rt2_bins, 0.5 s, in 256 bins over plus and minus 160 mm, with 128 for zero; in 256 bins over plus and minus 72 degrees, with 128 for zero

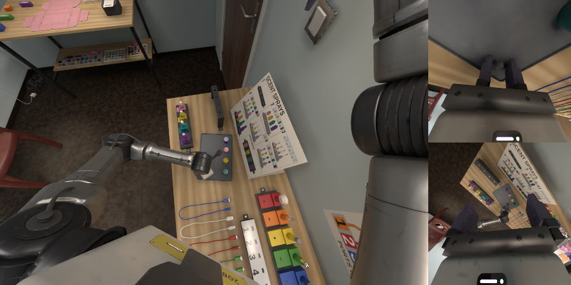R 640 44 591, 22 10 -97, 0 -99 -10, 94. L 307 118 18, 0 0 -100, -55 -84 0, 28. Base. Head 24 69. Camera 211 23 750, 33 15 -93, 40 -91 0

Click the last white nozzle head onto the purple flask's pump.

0 128 128 128 128 128 128 0 128 128 128 128 128 128 255 128 128 128 128 128
